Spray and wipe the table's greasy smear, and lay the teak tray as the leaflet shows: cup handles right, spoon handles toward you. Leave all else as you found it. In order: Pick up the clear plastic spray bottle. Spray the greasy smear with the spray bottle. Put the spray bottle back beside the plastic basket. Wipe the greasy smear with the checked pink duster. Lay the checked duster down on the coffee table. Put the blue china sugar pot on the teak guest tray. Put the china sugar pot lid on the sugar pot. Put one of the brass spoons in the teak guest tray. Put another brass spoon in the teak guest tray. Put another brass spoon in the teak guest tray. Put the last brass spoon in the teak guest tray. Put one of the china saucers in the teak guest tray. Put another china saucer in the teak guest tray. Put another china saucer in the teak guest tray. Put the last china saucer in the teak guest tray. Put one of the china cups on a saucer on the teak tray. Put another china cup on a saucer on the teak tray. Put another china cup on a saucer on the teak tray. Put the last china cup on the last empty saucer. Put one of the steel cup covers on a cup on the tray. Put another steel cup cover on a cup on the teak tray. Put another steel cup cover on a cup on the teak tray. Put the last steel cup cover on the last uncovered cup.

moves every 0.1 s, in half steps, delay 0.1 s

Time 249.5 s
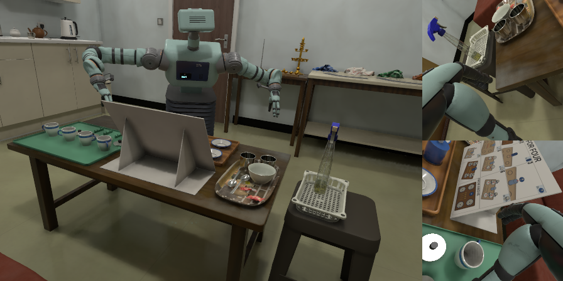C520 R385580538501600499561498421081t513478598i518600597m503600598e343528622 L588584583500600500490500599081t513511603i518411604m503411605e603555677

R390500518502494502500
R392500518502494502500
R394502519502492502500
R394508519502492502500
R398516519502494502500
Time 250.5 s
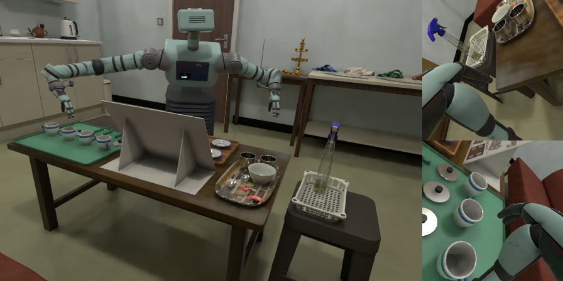C520 R337594545501600500569499428081t513478598i518600597m503600598e343545629 L588584583500600500490500599081t513511603i518411604m503411605e603555677

R500538504
R502516502
hold
hold
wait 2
R502498502
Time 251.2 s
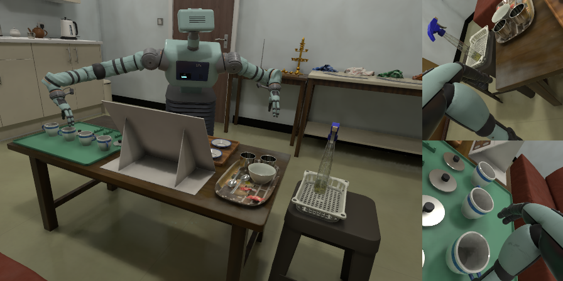C520 R337601546500600500569500428081t513478598i518600597m503600598e344551628 L588584583500600500490500599081t513511603i518411604m503411605e603555677

R504498502
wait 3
Ri500500501
Rt500503501i500497502m500499501
Rt500506504i500493505m500495504
Rt501509505i500491506m500491506
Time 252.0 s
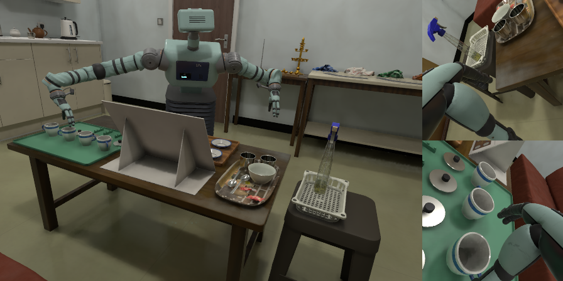C520 R337602546500600500569500428081t513479598i517600598m503600599e345551628 L588584583500600500490500599081t513511603i518411604m503411605e603555677

Rt502508504i500492504m500491505
Rt500506502
hold
hold
hold
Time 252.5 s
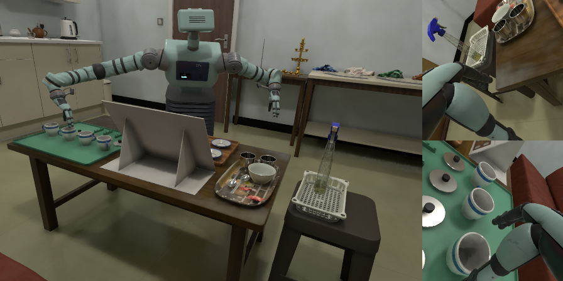C520 R337602546500600500569500428081t513489603i517586605m503590605e344551628 L588584583500600500490500599081t513511603i518411604m503411605e603555677

hold
R502514504t500506501i500498500m500496500
R502532504i500497500m500494500
R502540502t500505501m500494500
R502538500t500506502m500499501
